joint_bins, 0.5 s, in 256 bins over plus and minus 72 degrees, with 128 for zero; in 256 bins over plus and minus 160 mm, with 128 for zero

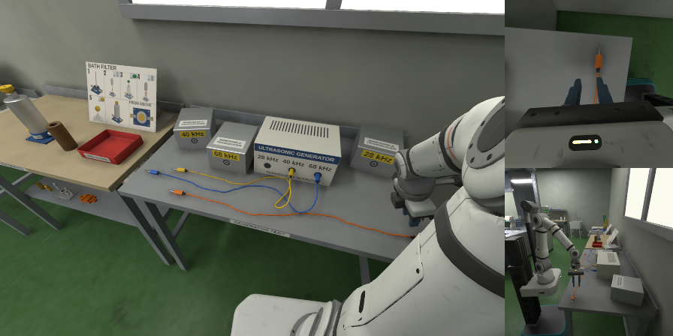R joints 28 3 131 -34 39 87, 375 -256 78, 2 -41 -91, -100 -2 -1, 28. Torso joints 390. Base. Camera 5 159 576, 72 8 -69, 11 -99 0

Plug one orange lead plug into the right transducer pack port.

135 135 126 124 127 140 66 128 128 128 128
